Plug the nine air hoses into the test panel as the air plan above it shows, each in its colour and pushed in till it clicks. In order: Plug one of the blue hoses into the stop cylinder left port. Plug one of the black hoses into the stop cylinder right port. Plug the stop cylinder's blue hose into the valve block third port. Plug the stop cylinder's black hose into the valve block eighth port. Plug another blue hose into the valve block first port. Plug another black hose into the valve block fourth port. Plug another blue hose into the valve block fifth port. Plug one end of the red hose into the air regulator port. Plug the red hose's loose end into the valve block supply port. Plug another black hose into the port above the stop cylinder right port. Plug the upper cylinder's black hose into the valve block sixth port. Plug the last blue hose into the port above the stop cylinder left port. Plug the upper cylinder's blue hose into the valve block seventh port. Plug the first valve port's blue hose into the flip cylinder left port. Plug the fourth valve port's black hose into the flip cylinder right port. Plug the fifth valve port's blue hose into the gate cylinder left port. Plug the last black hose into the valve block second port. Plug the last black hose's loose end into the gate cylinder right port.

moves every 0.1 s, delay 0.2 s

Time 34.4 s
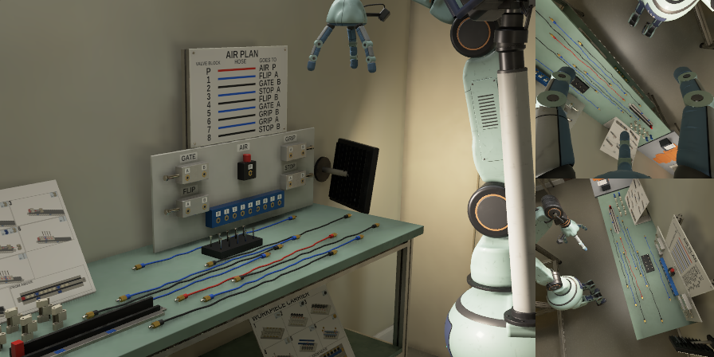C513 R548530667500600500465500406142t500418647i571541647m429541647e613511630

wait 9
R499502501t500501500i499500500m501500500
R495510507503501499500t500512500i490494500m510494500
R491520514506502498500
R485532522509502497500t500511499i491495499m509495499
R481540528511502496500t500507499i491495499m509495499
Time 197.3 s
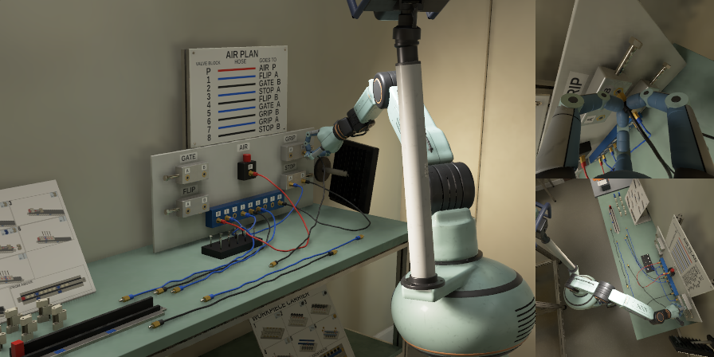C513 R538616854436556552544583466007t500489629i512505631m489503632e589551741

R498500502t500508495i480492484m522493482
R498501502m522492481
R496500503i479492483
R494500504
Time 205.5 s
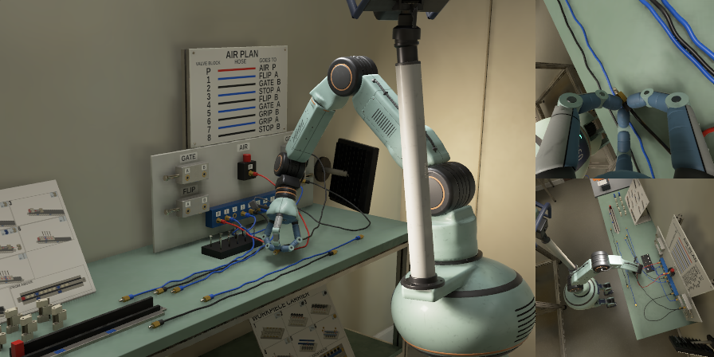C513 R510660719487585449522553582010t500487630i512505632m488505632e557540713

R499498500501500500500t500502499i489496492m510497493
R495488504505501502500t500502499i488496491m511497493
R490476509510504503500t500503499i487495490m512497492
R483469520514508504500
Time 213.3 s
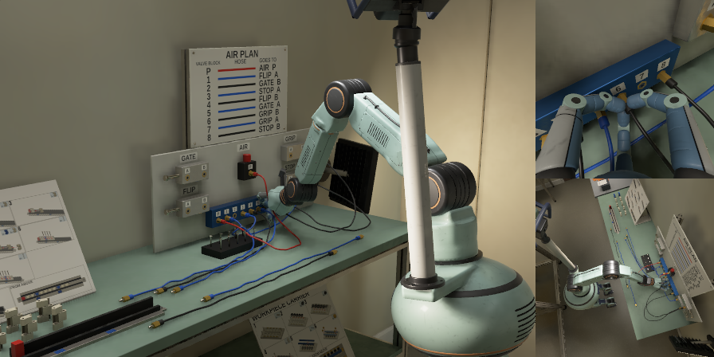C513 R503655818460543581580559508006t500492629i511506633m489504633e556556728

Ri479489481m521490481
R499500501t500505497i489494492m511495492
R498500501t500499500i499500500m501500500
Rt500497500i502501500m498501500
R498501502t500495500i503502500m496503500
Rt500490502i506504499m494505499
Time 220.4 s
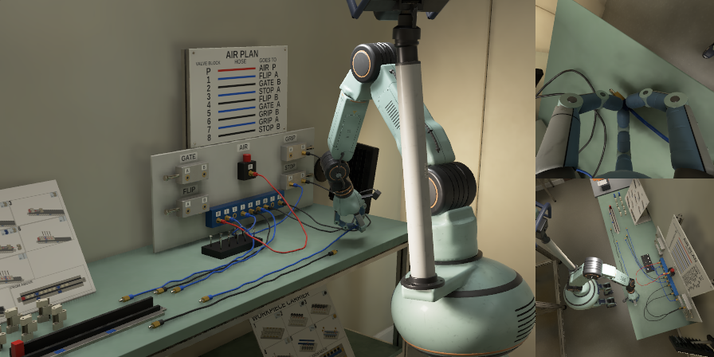C513 R572660776534585541446553435009t500488630i512504632m488505632e571532714

R500485501501496503500
R499470502502491505500
R497456507505486507500
R493449513507483508500
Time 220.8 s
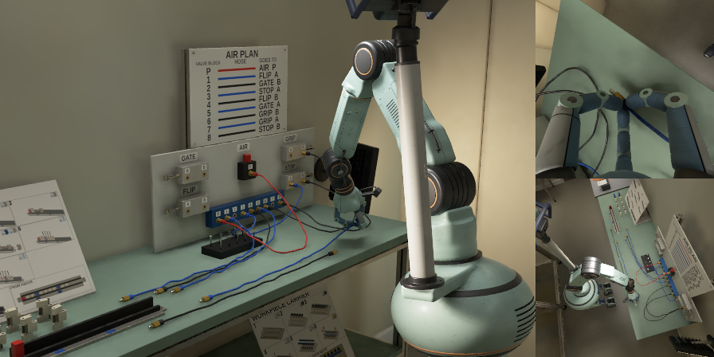C513 R572656777530585543447552433009t500488630i512504632m488505632e573530712

R490444518508481508500
R489445521509480507500
R487448524511480506500
R484450527512479504500
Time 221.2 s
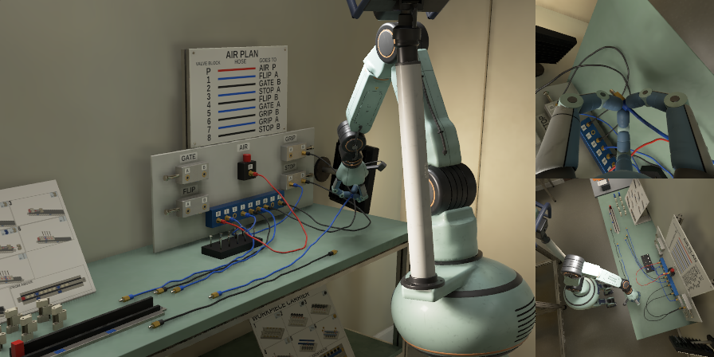C513 R568634783507582557460554426009t500488630i512504632m488505632e585518697

R481453531512478502500
R479457535512479500500
R477462538512479499500
R476466541512479498500
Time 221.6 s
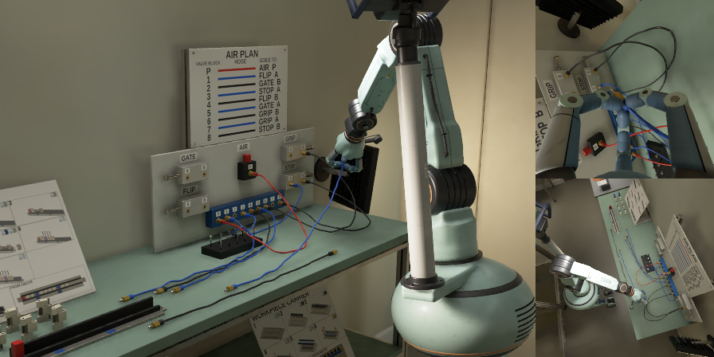C513 R560613796484571568481566427009t500488630i512503632m488505632e591514689

R475473543512479498500t500504497i487497491m512496492
R474481545512477497500
R474496544510477495500
R474511544509477494500
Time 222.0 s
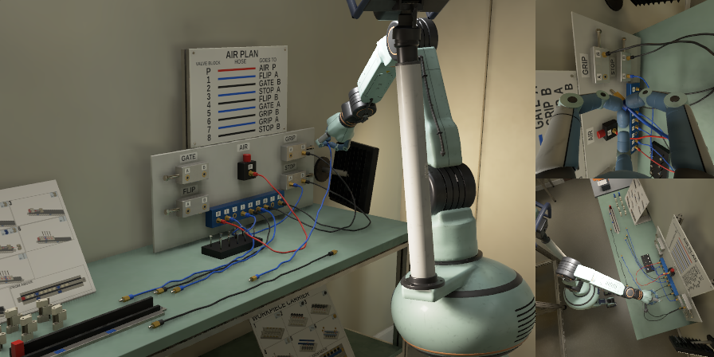C513 R549600813464560571506578437009t500488629i512504632m488505632e591516696

R477527540507479495500
R480537534505481496500
R482539526504484497500
R484536519502488498500
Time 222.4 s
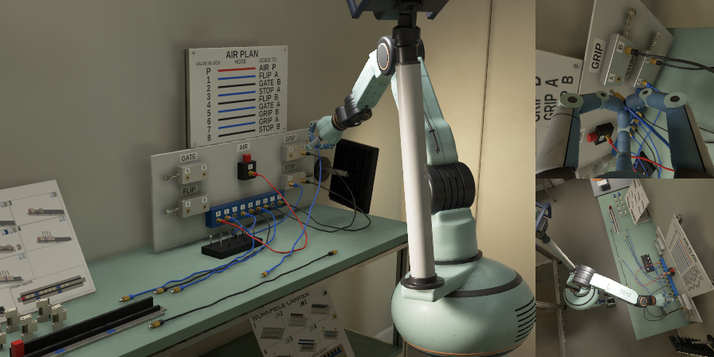C513 R538606830446557562531582452008t500489629i512504632m488505632e587526715

R487524513502493499500
R490512508502496500500
R495504504
hold
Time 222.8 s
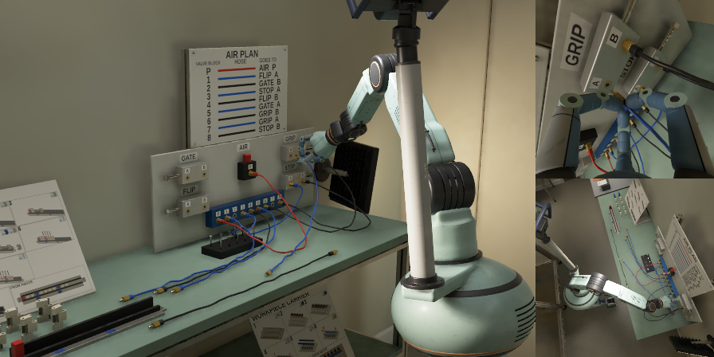C513 R531619838439557555541582461008t500489629i512504632m488505632e585539729

hold
hold
R500500500500499500500
hold
hold
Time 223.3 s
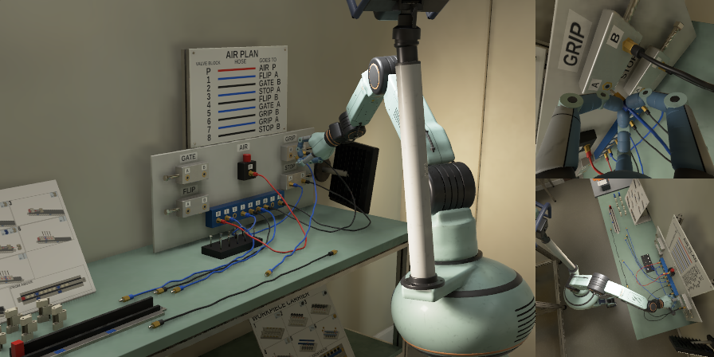C513 R530619838438556555541583462008t500489629i511504632m488505632e585540731

hold
hold
R499500500
R497500501
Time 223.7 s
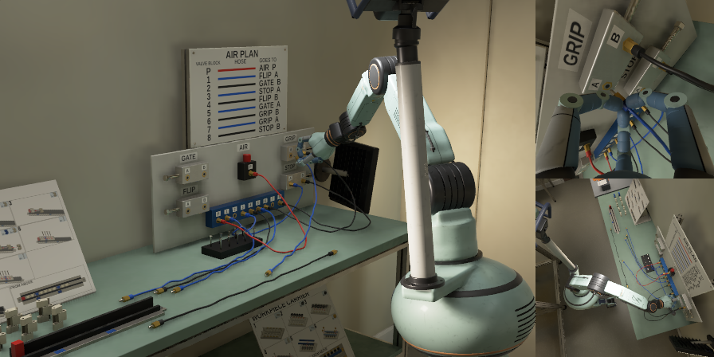C513 R530619838438556555541583462008t500489629i511504632m488505632e585541731

R495501503
R494501505
R494500505
R495499504
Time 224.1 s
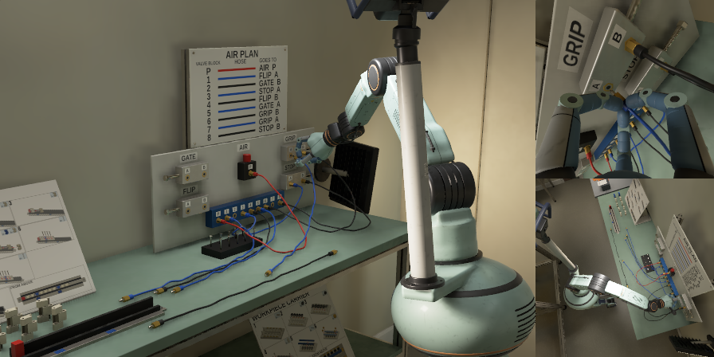C513 R529619839438556555542583462008t500489629i511504632m488505632e584541731

R497497503
R498495502t500502499m512495491
R498493502
R497493502
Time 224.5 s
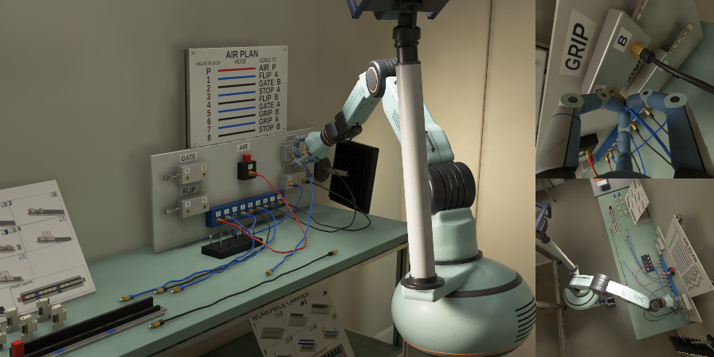C513 R527619841438556554542583462008t500489628i511505632m488505632e583543732

R497494502
Rm512496492
hold
Ri488497492
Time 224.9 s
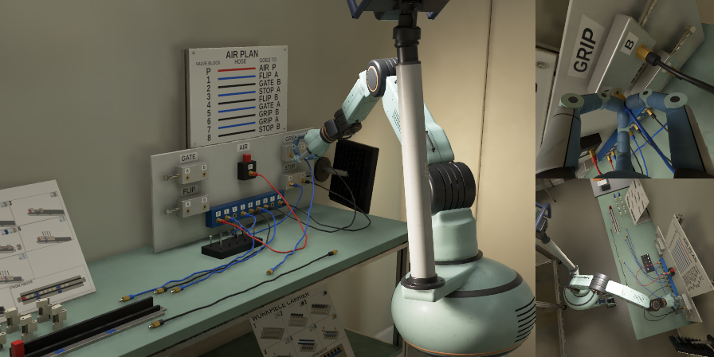C513 R527617841438556554542583462008t500490629i511504631m488504631e583542732

hold
R498499502t500503498i485495490m515495489
R497499503t500507495i480492484m520492483
R495499505t500508495i480492483m521492483
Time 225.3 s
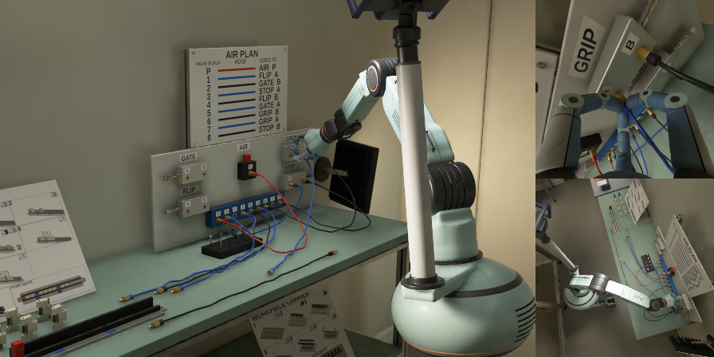C513 R527617841438556554542583462008t500490629i511504631m488504631e583542732

R493499507i479492483
R492500508
R490500509t500506497
R488500510t500506497i480490483m520490484
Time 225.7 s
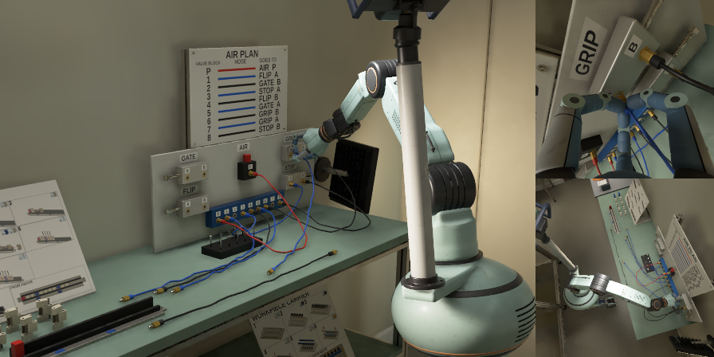C513 R526616842438556554542583462007t500492627i511505631m488506631e583543733

R489501510
R492501508
R497502503
R502502499
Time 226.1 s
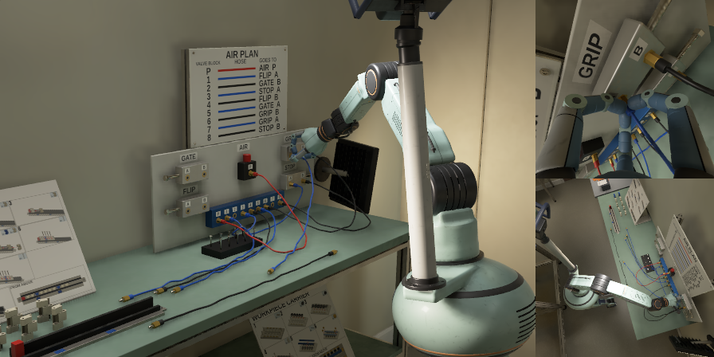C513 R524616843437556555541583463006t500494627i511507632m488507631e582545734

R502501499
hold
hold
R500500500
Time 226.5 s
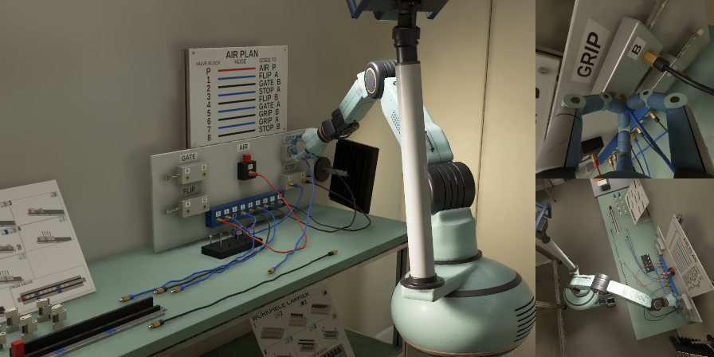C513 R525616843437556555541583463006t500492628i511505632m488506632e583543733

hold
hold
hold
Rt500505496i483492486m516492486
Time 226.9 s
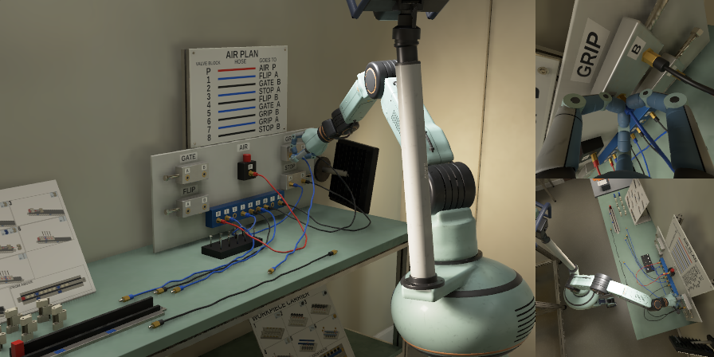C513 R525616843438556555541583462006t500492628i511505632m488505632e583544733

Rt500502498i493497495m507497495
R501500500t500499500i501500500m499500500
Rt500497500i502502500m498502500
Rt500495500i504503500m496503500
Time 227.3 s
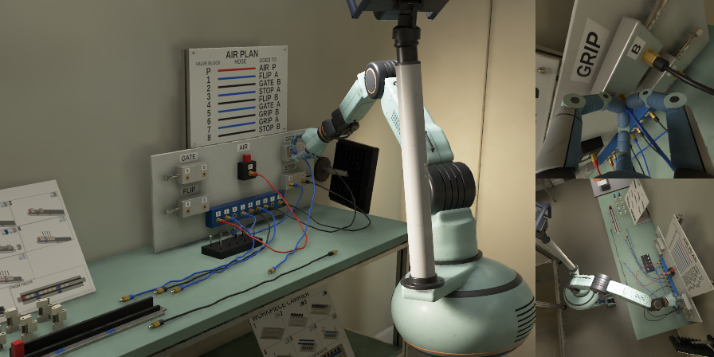C513 R525616843438556555541583462006t500492628i511504632m488505632e583544733

Rt500491503i505505500m496504500
Rt500489504m496504500
Rt500489505m498503500
Rt500491504i501501500
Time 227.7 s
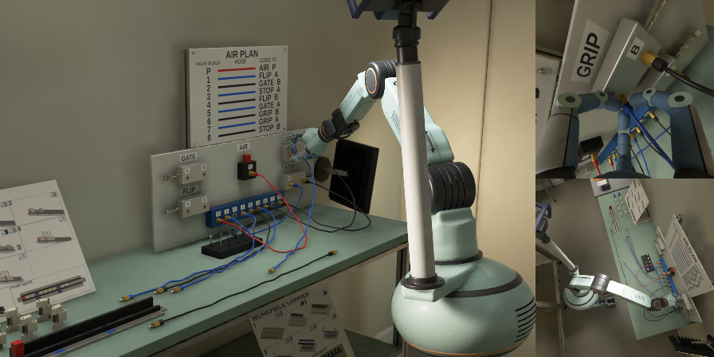C513 R525616843438556555541583462017t500485629i516508632m484508632e583543733

R499500500t500493504
R499500500t500494504
R502496497502498498500
R506490492503495495500t500496503
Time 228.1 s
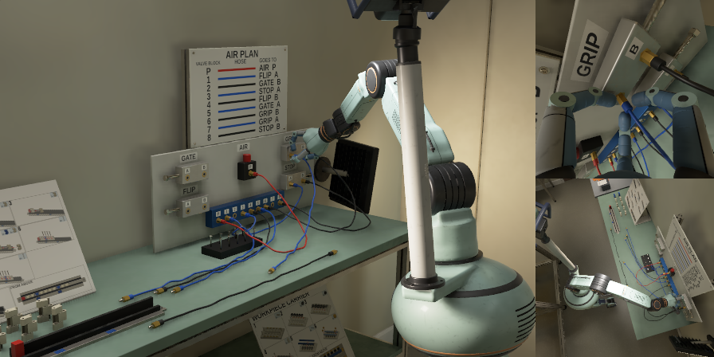C513 R526616842438556555541583462025t500478632i517509632m483510632e583543733

R509485477504491492500t500502501
R509484462505487489500t500505498
R502488450504485489500t500505498
R494496443501484490500
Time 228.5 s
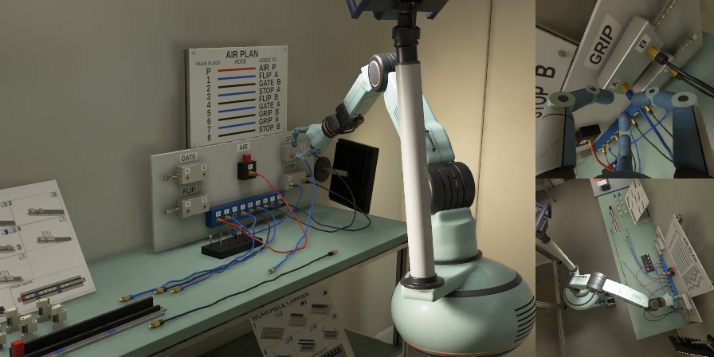C513 R528612836437558552551581471027t500476635i517509632m483510632e584538729

R490502440500482490500t500502499
R490506440500481490500
R490510441499481491500
R490513441499481491500
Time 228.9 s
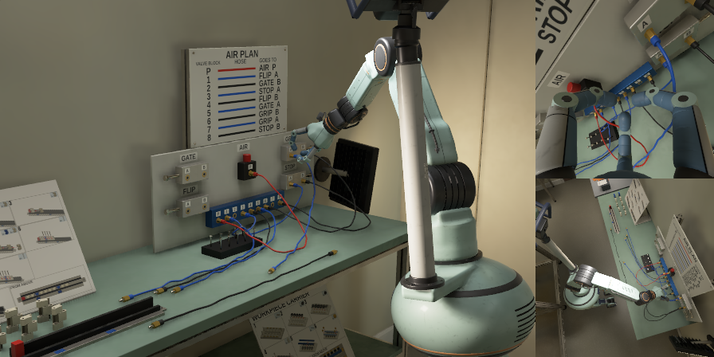C513 R526610811436566539568573489024t500480633i517509632m483510632e586527716

R489516441499480491500
R490517442499479492500
R490518442498478492500
R490519443498478493500
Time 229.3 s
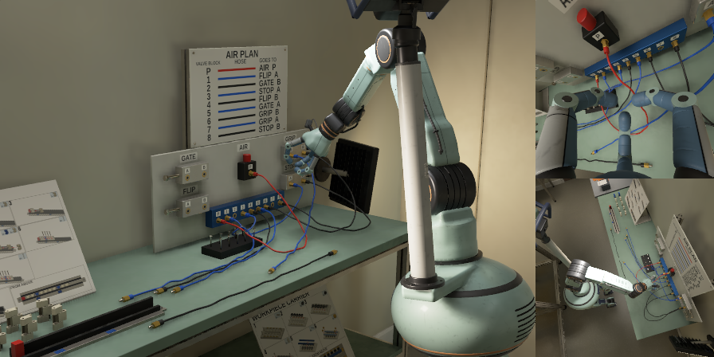C513 R522616785437575521577563509024t500481632i517509632m483510632e585522706

R490521444498478493500
R490521443498477493500
R490522444497476494500
R490525445497474495500
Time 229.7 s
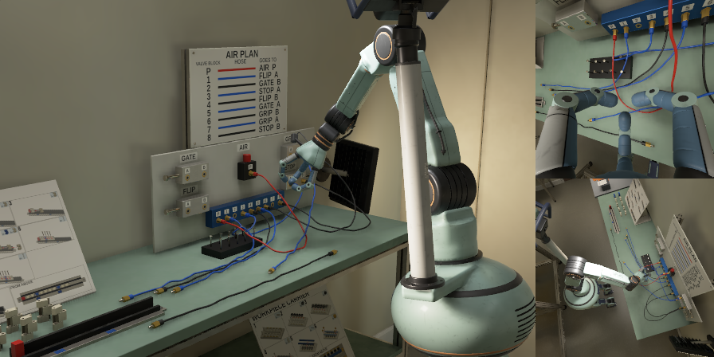C513 R518625761442581500577555533024t500481632i517509632m483510632e584520701

R490527448496474495500
R490529448496474495500
R491532448496474495500
R491533451495474495500
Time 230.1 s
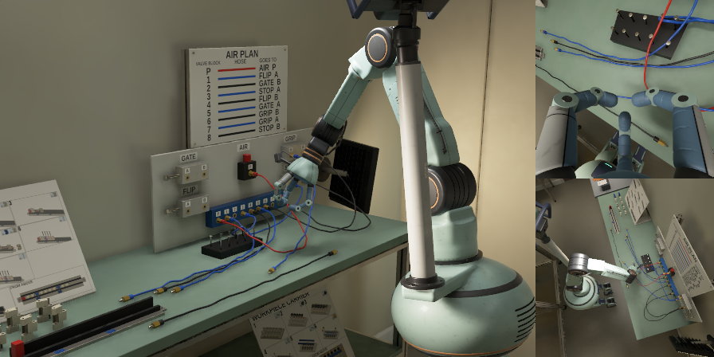C513 R514636737453585477564551558024t500481632i517509632m483510632e579521700

R491534455495474496500
R491532461495477497500
R493525472496483497500
R496517485498490498500
